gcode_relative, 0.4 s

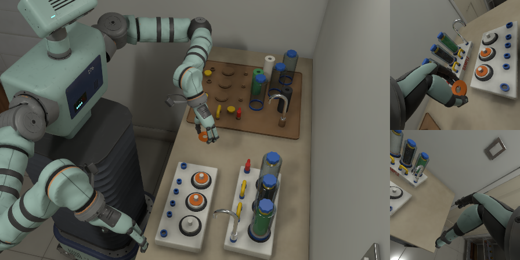R 471 -404 1127, 0 0 -100, 100 0 0, 81, tips 13 -10 103, 18 89 104, 3 90 105. L 484 59 981, 0 0 -100, -89 45 1, 37, tips 13 -13 104, 18 -62 105, 4 -62 105. Base. Camera 764 -700 1906, -26 62 -74, 93 38 0

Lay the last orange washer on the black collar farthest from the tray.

T1 G91 G1 X0.0 Y-0.3 Z-0.1
T2 G91 G1 X18.9 Y-91.6 Z-0.3 A0.2 B-0.2 C-4.4 S21.9
